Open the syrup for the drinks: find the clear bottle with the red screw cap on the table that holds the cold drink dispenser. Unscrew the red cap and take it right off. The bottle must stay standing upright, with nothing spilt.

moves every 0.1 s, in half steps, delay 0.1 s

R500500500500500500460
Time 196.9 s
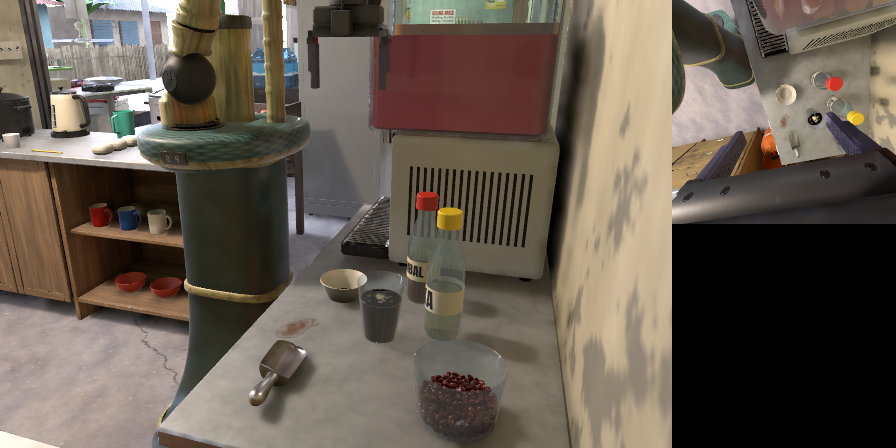C520 R508523484499600499595500469110e454434531

R503506493500496500460
R507516483500490500460
R521536467500474500460
R538556453500452500460
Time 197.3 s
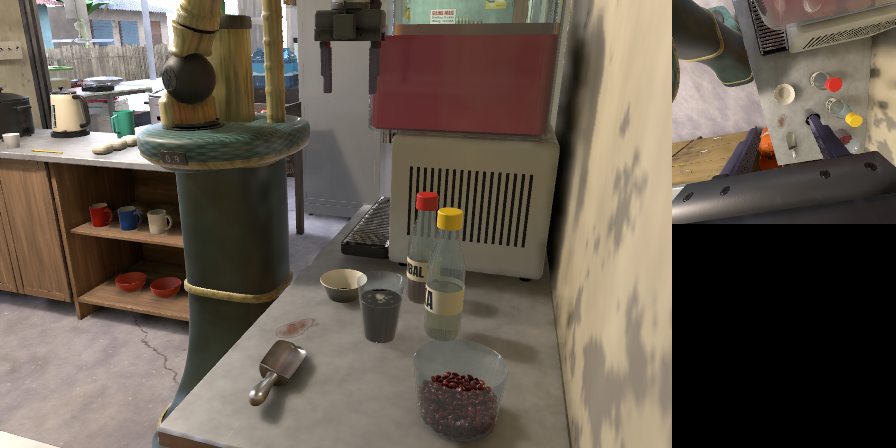C520 R510527480499600499598501479048e457436527

R554570451501436498474
R568576458499428497500
R577574472498426499500
R587572490498424499500
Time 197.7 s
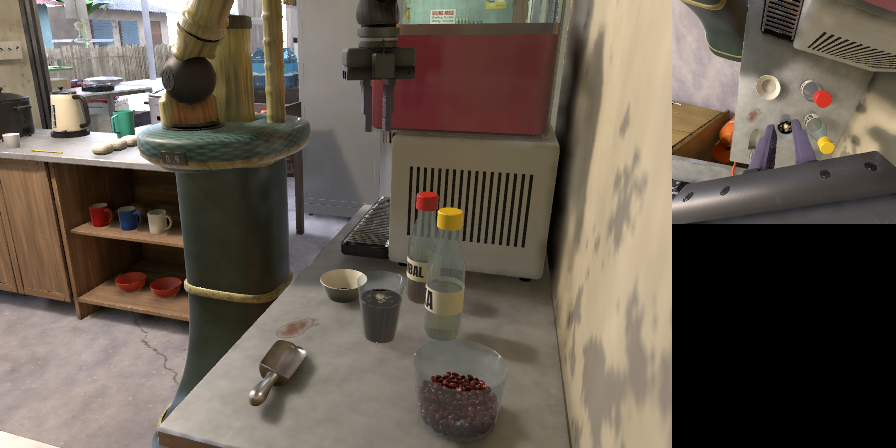C520 R525543471500600500595501531022e470448513

R586562502501430498500
R574548510501440498500
R554532510499458497500
R537520510498482499500
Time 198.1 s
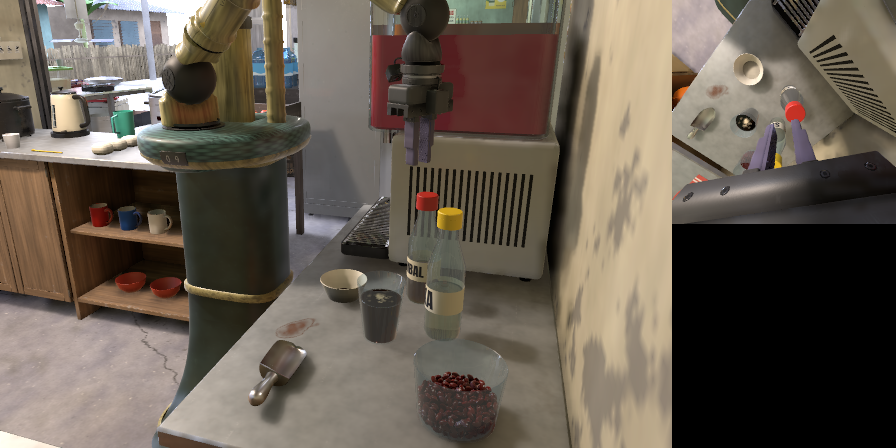C520 R541554472500600500572500569022e480460507

R519512506500494500500
R507504503
hold
hold
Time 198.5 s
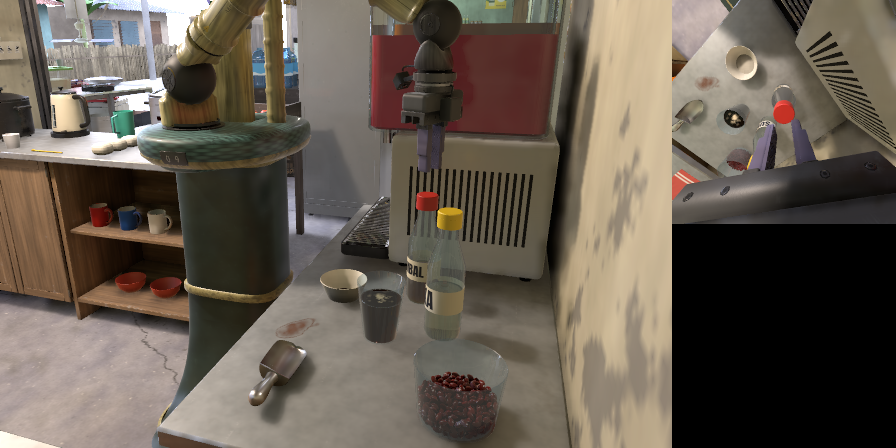C520 R544556472500600500570500571022e482463506

hold
hold
R498514499
R499528502
R499540502
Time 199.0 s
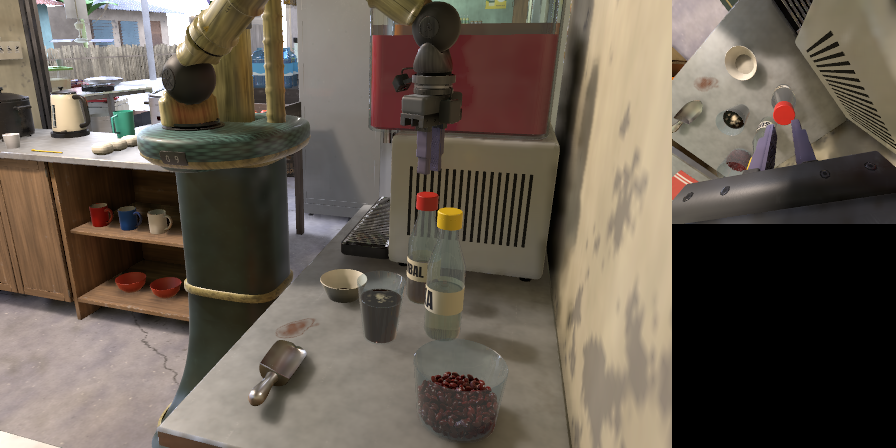C520 R543559472500600500570500571022e483464506

R499542502
R499534502
R499522502
R499516502
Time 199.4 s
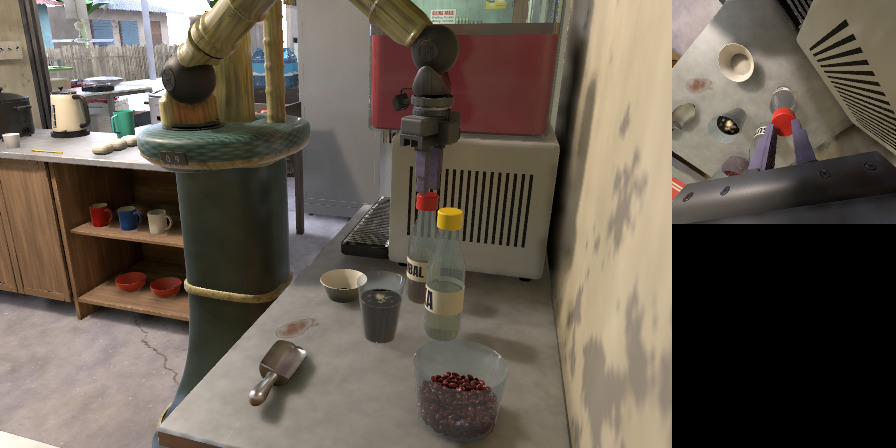C520 R543566473500600500570500571022e485467505

R500516500
R500520500
R500530500
R500538500
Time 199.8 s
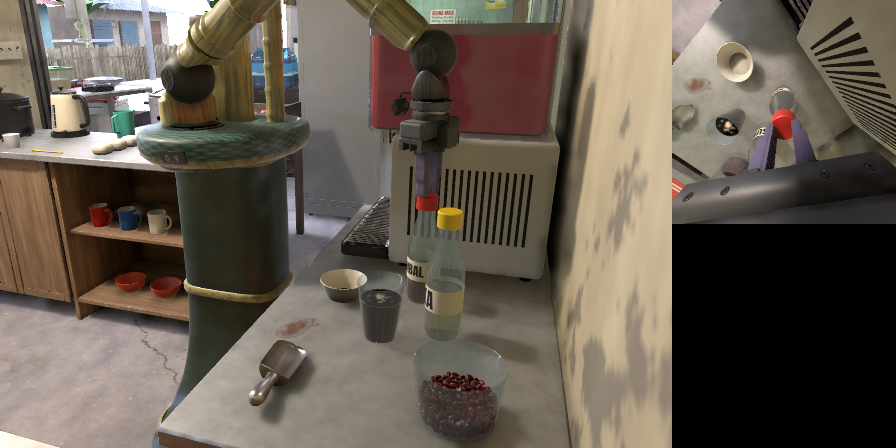C520 R543567473500600499570500571022e485467505

R499544502503494503500
R499546502503456503500
R499548502504416502500
R499548502504396502500
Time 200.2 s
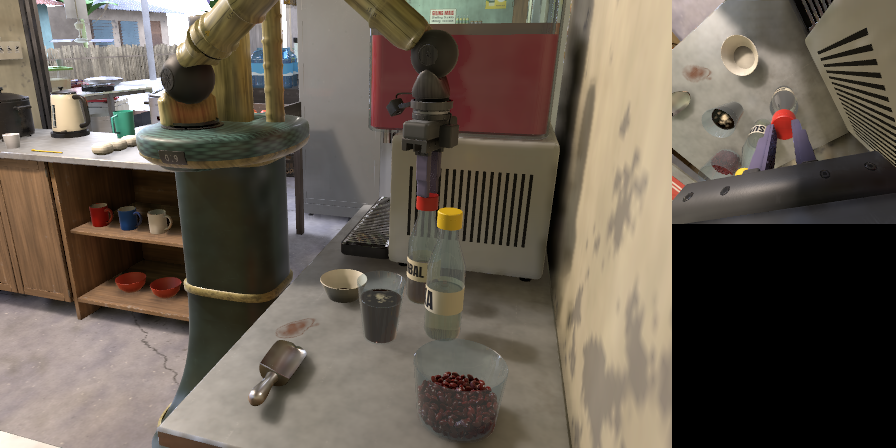C520 R543567473500600499546501589022e484468502

R499548502504390502500
R499548502504390502500
R498548504504392502500
R498548504504392502500
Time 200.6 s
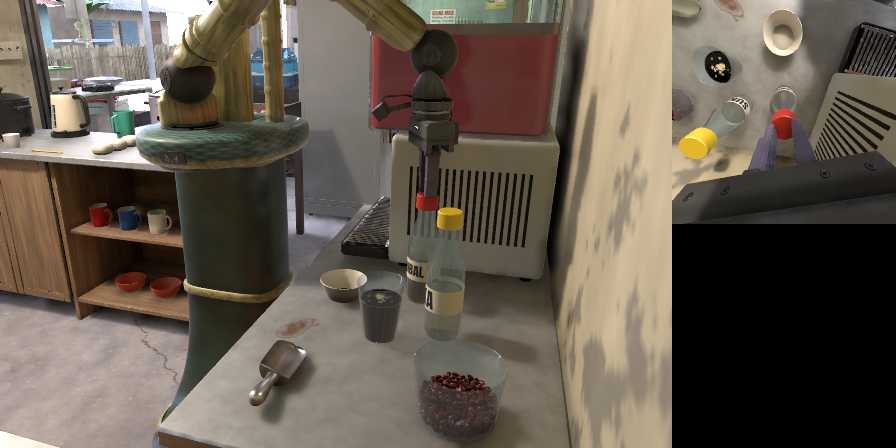C520 R543567473500600499467501594022e480470496

R498548504502392501500
R498546504502394501500
R498544504504394502500
R498542504504392502500
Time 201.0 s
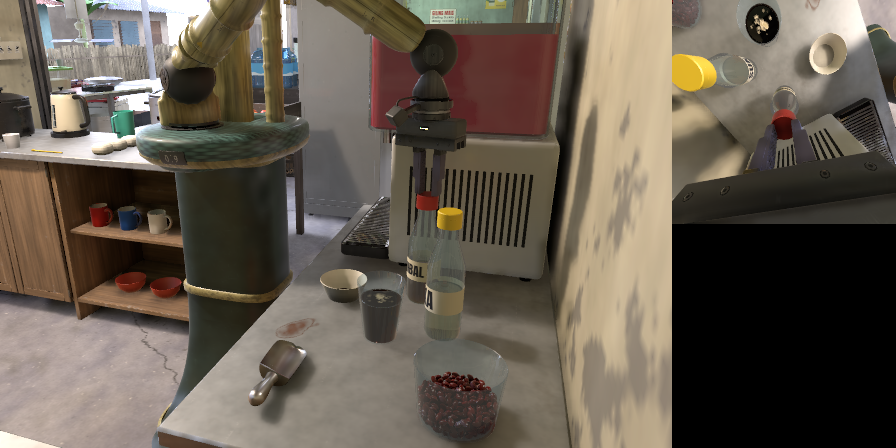C520 R544567472500600499410500543022e476473490

R497542503502398501500
R497540503502436501500
hold
hold
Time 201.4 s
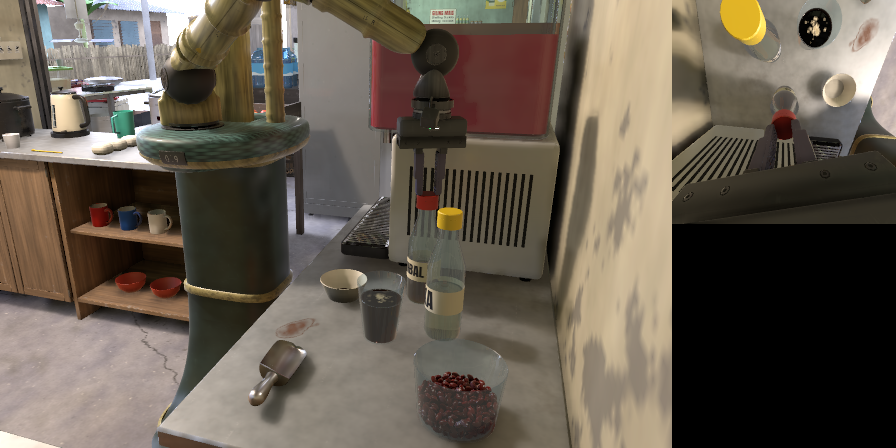C520 R544567472500600499400500496022e475476487

hold
R497528503
R498516504502498501500
R499506502
R499496502
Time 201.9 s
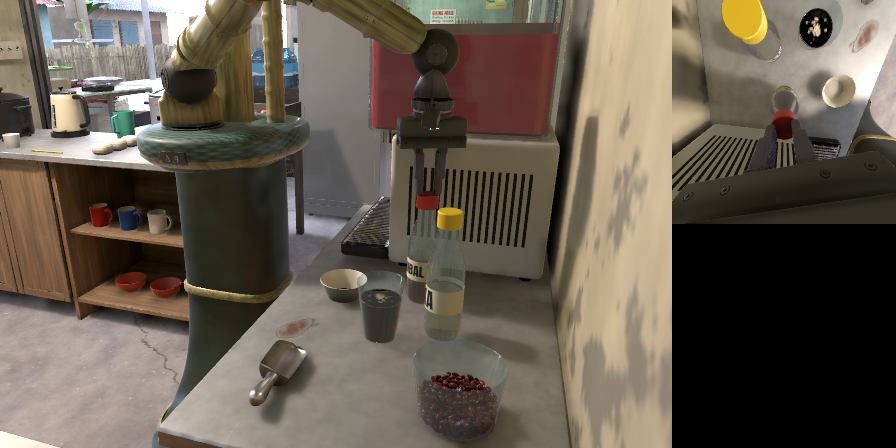C520 R544567472500600499400500496022e474475487

R499494502
R500494500501508498534
R498496499500546500500
R498498499500584500500
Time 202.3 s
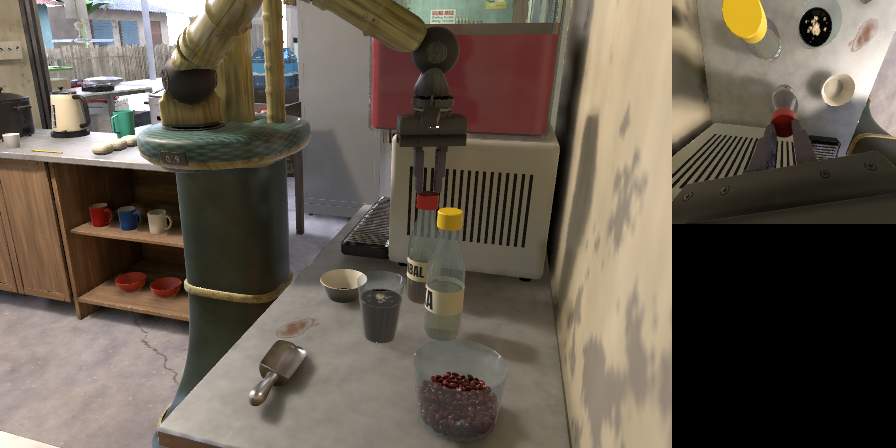C520 R543566473500600500400500503043e474474488

R501500503500602500500
R500500500502606501500
R501500498502606501500
R500500500501606503500
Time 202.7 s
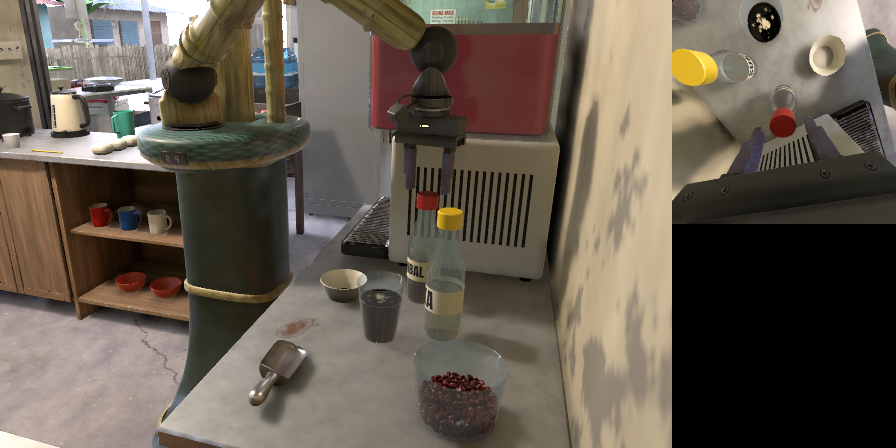C520 R543566473500600500431500572056e477470494

R499500502501606503500
R500500500500606500500
R500502500500606500500
R500500500502600501500
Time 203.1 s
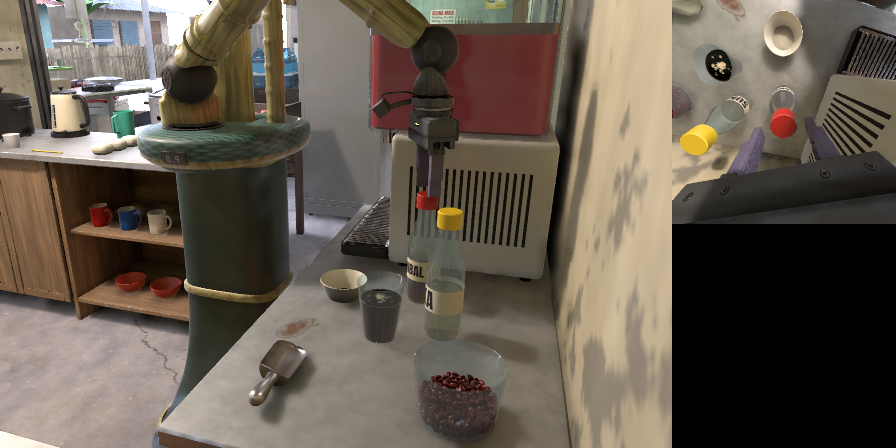C520 R543566473500600500504500600056e481467500

R502498501500562500500
R500502500500522500500
R498514499
R501526498
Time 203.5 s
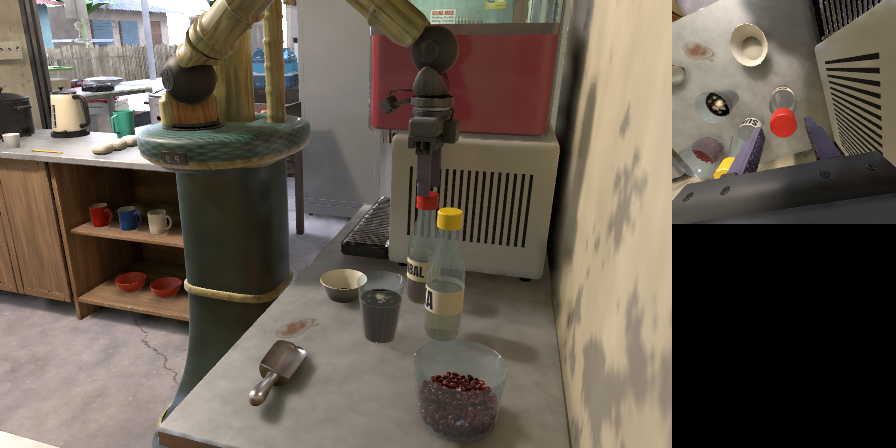C520 R544566473501600500542500591056e483467502

R502526501
R501520503
R499512502
R498506499500500500460
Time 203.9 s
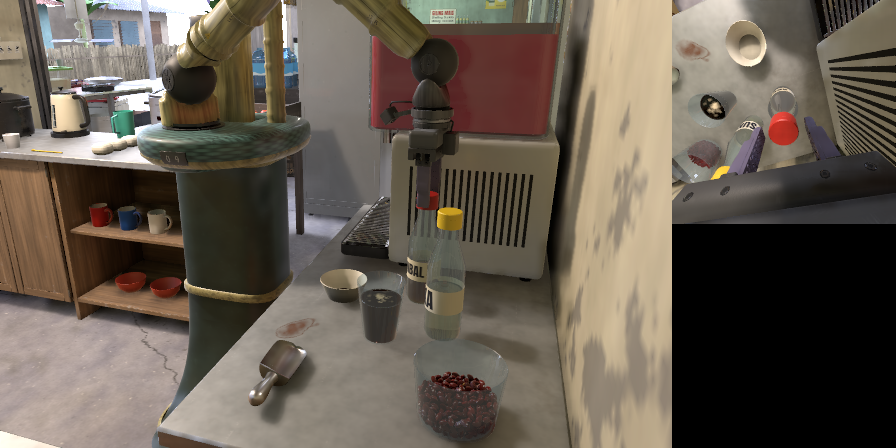C520 R544571473500600500541500591056e484470501

R500502500500500500460
R500500500500500500460
R500500500500500500463
hold
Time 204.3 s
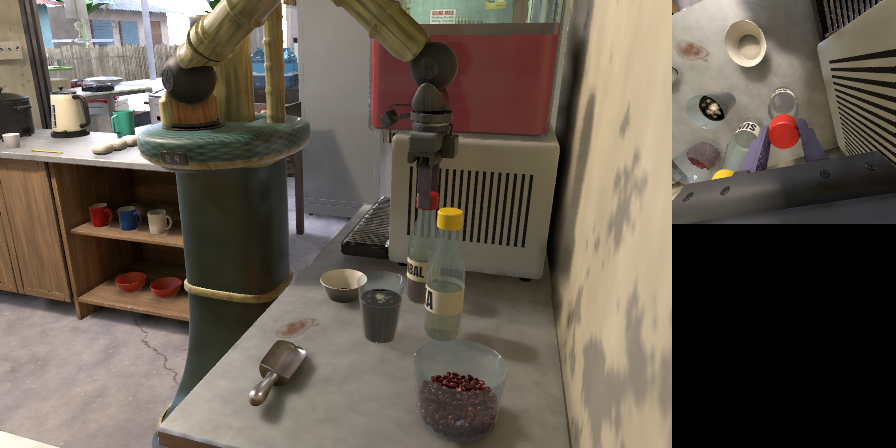C520 R544572473500600500541500591037e484470501

R500508500
R500516500500492500500
R499518502500454500500
R499518502500412500500
R499518502500394500500
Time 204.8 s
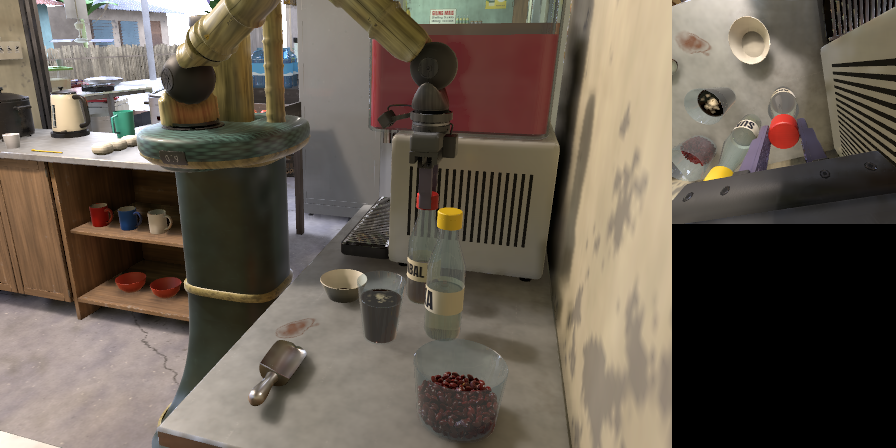C520 R544572473500600500519500598037e483471498

R499518502500390500500
R499518502500390500500
R499516502499388497500
R499516502499388497500
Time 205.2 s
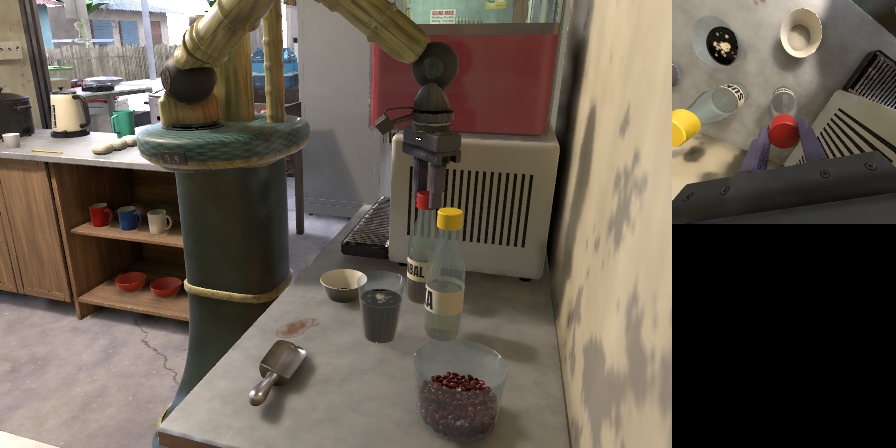C520 R544572473499600500441500581037e479474492

R499516502501390498500
R500516500501390498500
R500516500499390497500
R500516500502390496500
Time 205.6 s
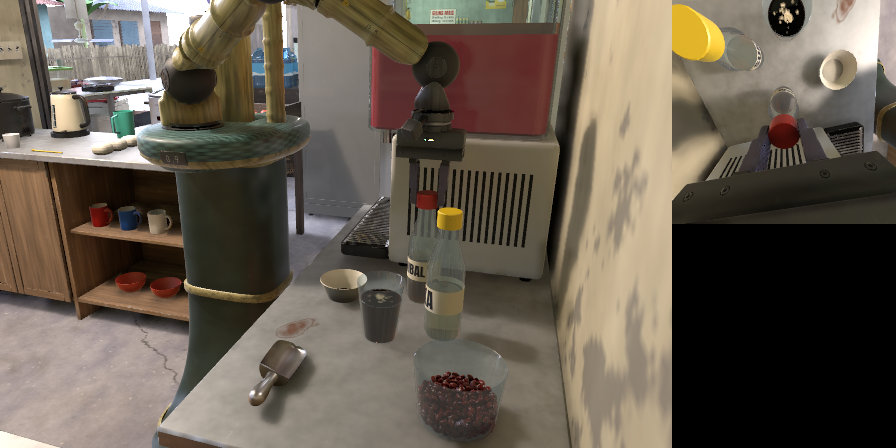C520 R544571473499600500401499512037e476478487

R500516500502388496500
R500516500502388496500
R500516500502390496500
R498516499501392498500
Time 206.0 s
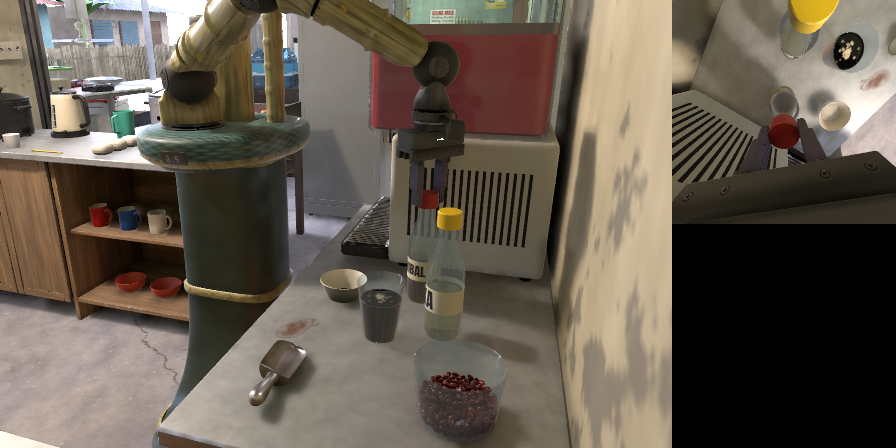C520 R544571473499600500424499435037e473482482

R498514499501398498500
R500506500501436498500
R501496498
R500488500
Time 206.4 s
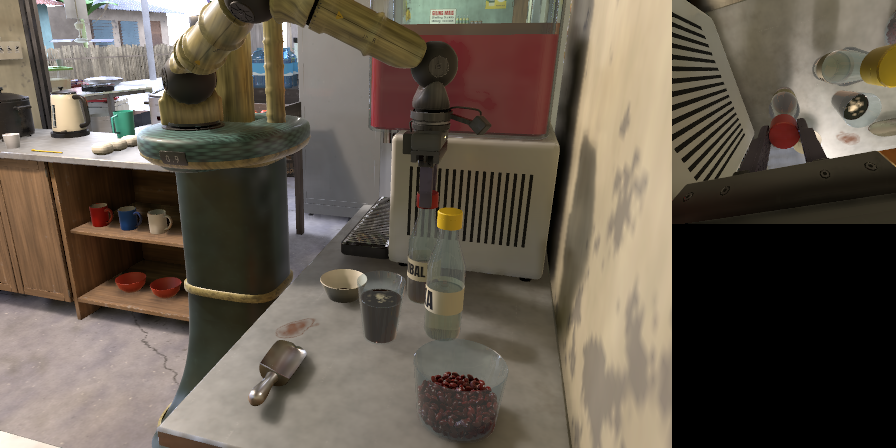C520 R544571473500600500473500404037e471484479

R500478500500498500500
R498472499
R500472500
R500476500
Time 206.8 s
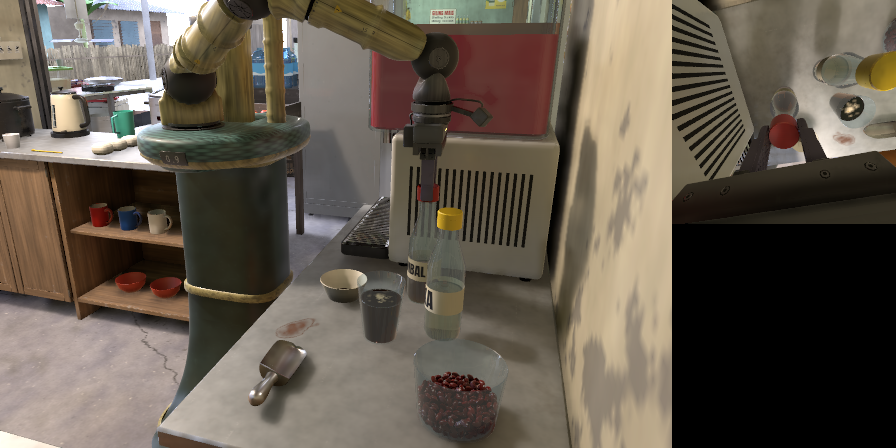C520 R544567473500600500474500403037e470481480

R499482502
R499490502
R500496500
hold
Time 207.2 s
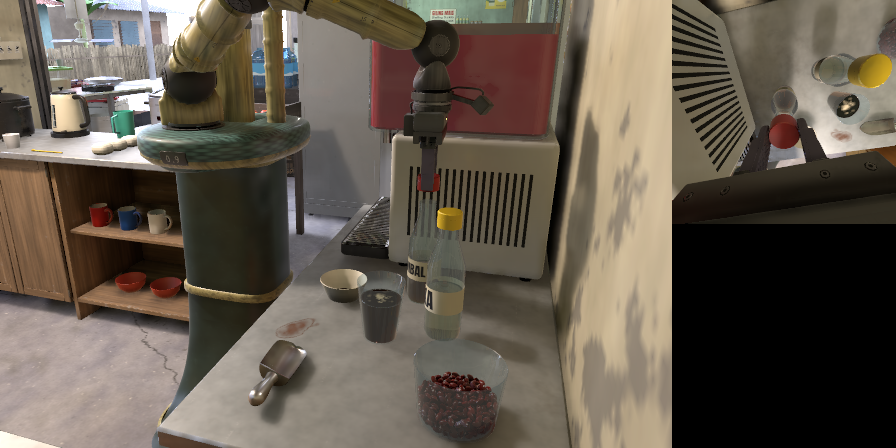C520 R544563473500600500474500403037e470480480

hold
R486500492500506500500
R467500481500512500500
R443498467500516500500
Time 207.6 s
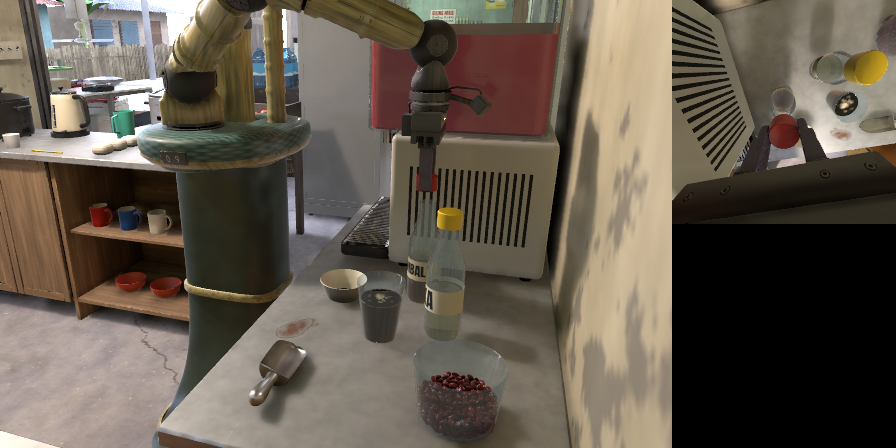C520 R540563471500600500470500405037e467479479

R423496456500518500500
R412496451500520500500
R407498447502520501500e420480479
R406500446502522501500e421486481
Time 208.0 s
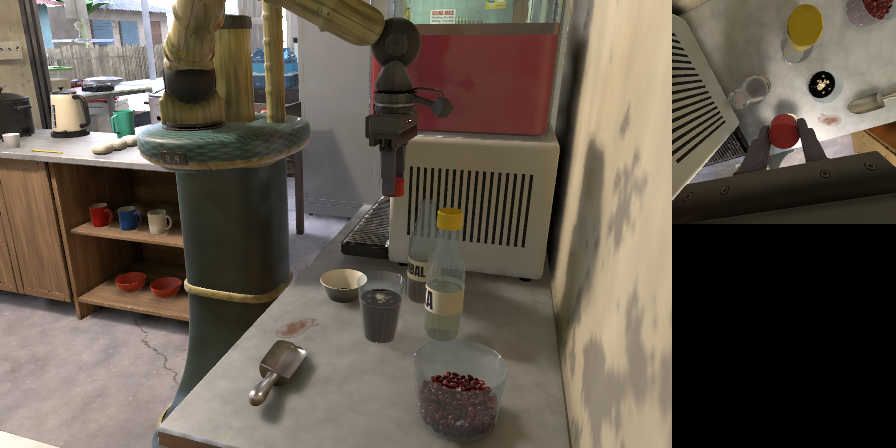C520 R522563460500600500456500410037e451473475

R407506447500522500500
R417528451500522500500
R427552458500522500500
R448580469499522502500
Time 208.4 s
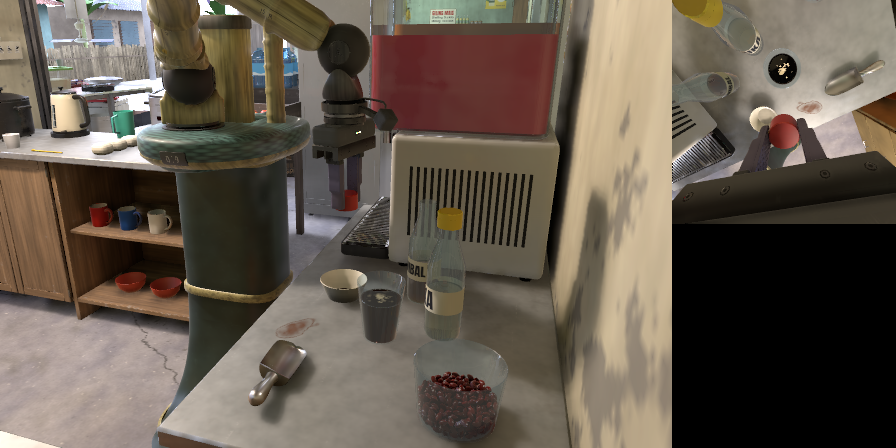C520 R503569450501600500441501419037e438473472

R473596482499520502500
R491606496500516500500
R498608499500512500500
R500606500
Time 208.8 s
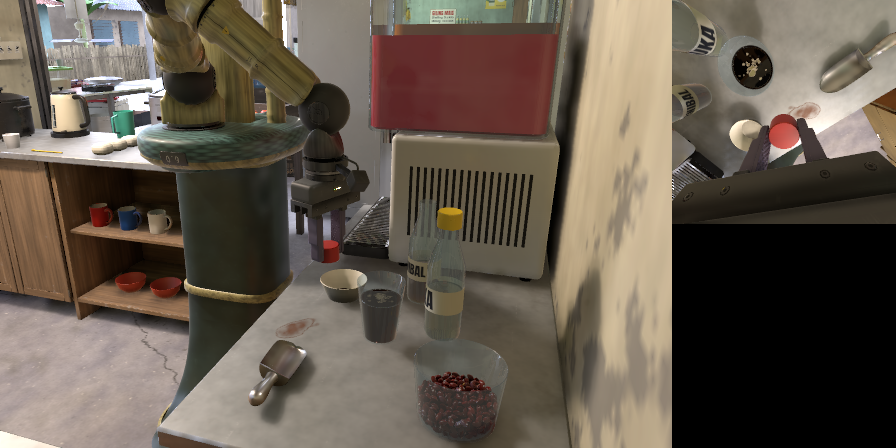C520 R499595447500600500431500427037e441485466

R502600501498502499500
R500586500
R500568500
R499546502500500500500
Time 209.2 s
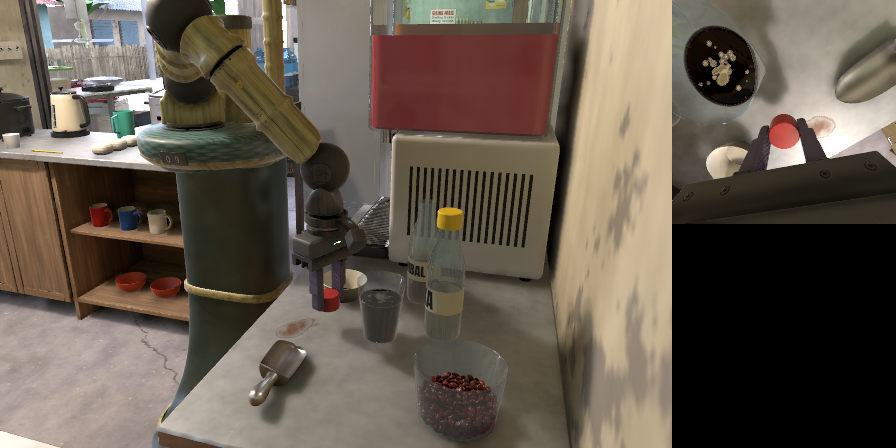C520 R499611447500600500431500428037e446497463

R500530500e503528493
R500518500
R498510499
R499510502
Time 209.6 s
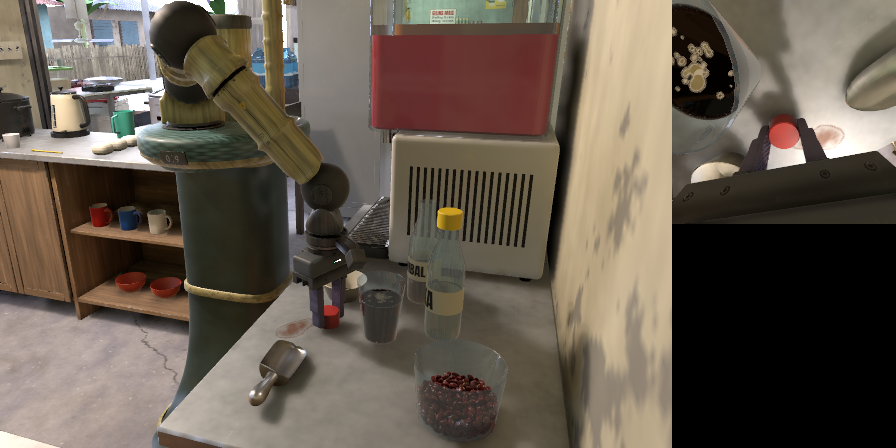C520 R499616447500600500431500428037e447501462

R500508500
R500504500
hold
hold
R500504500500500500523
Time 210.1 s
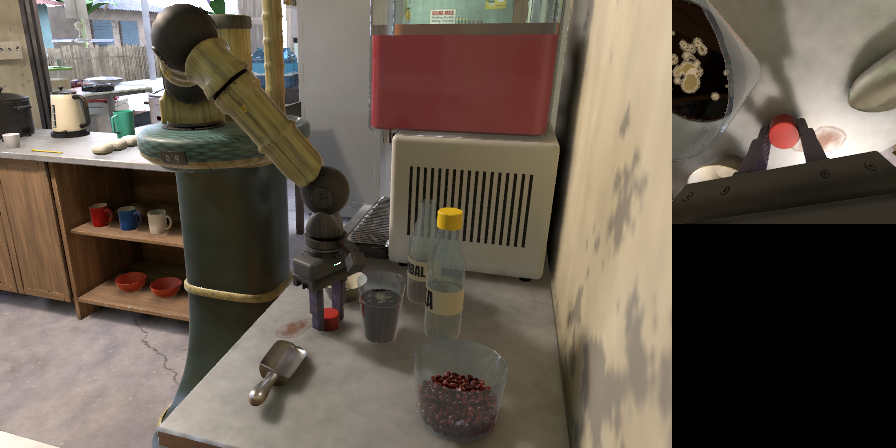C520 R499617447500600500431500428037e447502462

hold
hold
hold
R500488500
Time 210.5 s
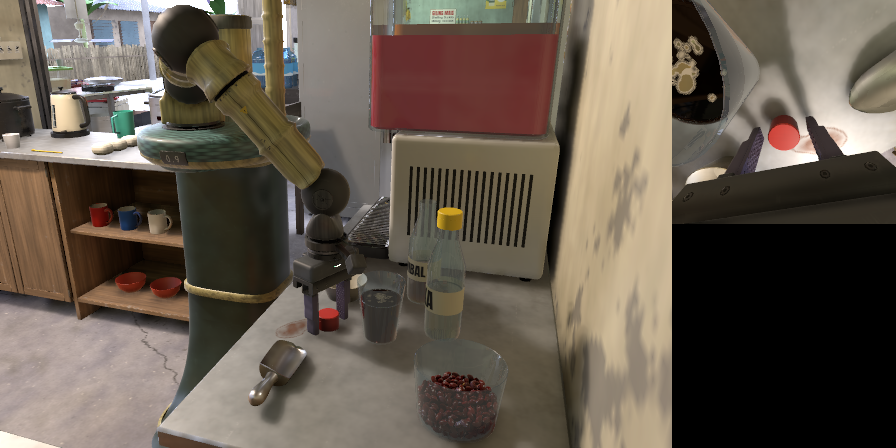C520 R499618447500600500431500428060e447502462

R500474500
R496452500
R489428500
R483410499
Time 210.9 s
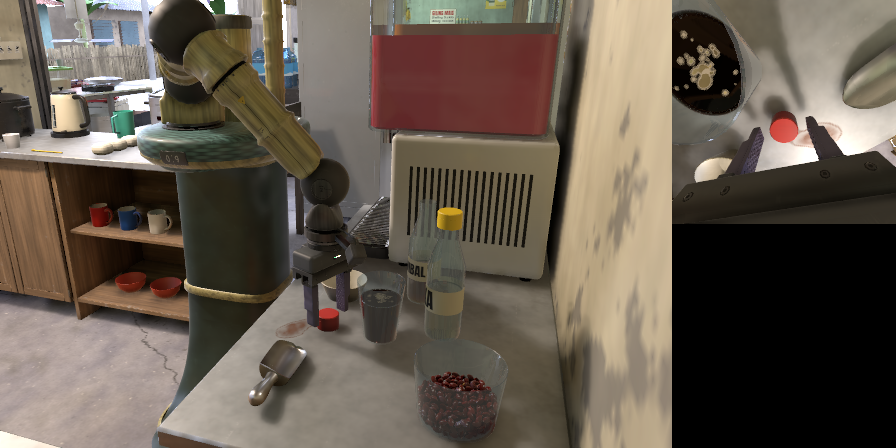C520 R499610447500600500431500428060e444494463

R477406499
R470412498
R468424497
R475444498
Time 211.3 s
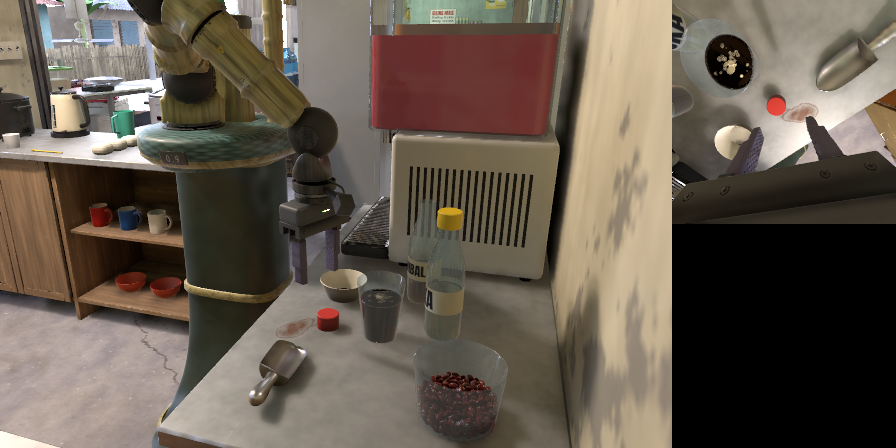C520 R493590447500600499431500428060e435480467

R483464499
R490480498
hold
hold
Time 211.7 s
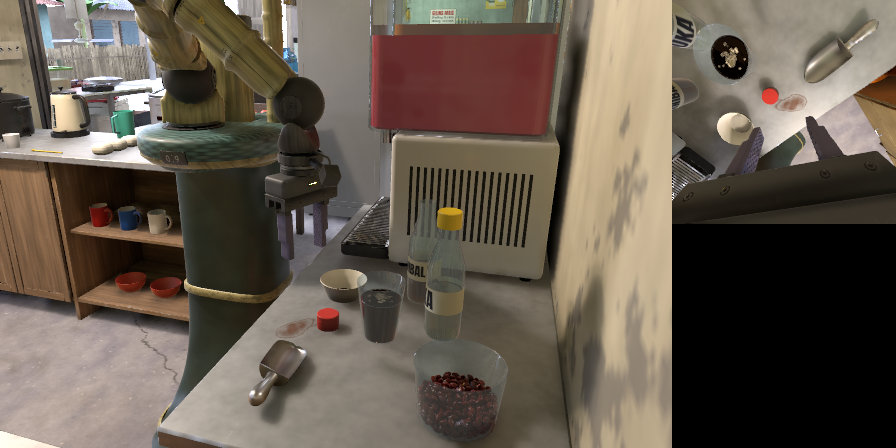C520 R490583446500600500431500428060e432477469

hold
hold
hold
hold
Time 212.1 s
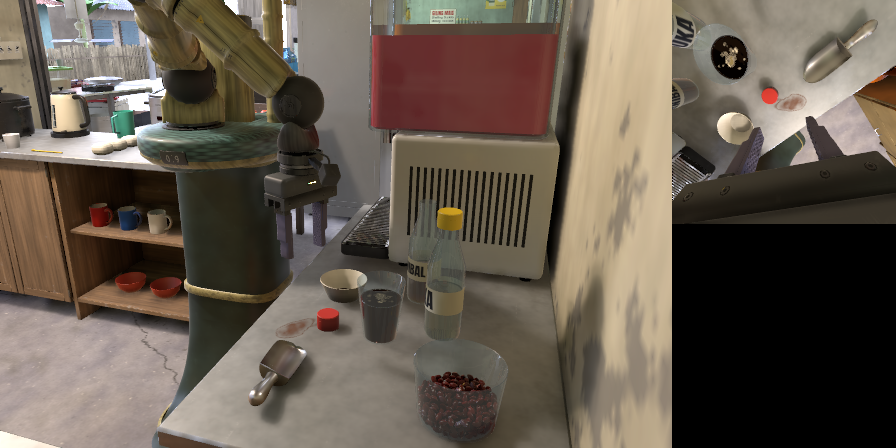C520 R490583446500600500431500428060e432477469

hold
hold
hold
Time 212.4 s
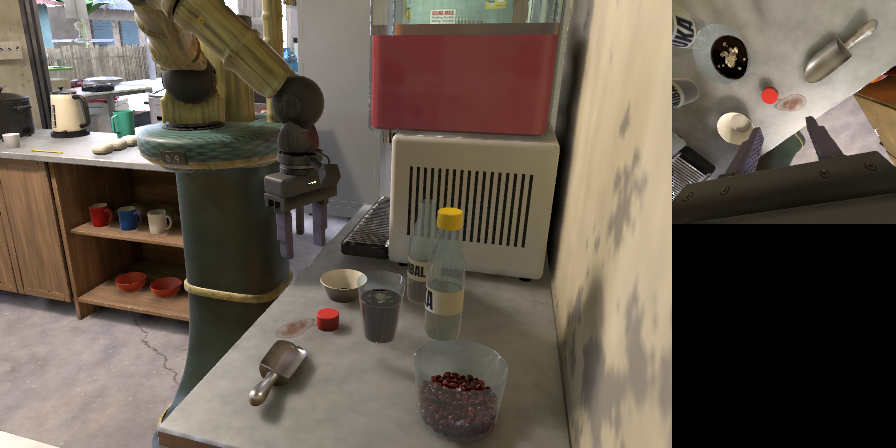C520 R490583446500600500431500428060e432477469

hold
hold
hold
hold
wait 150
done
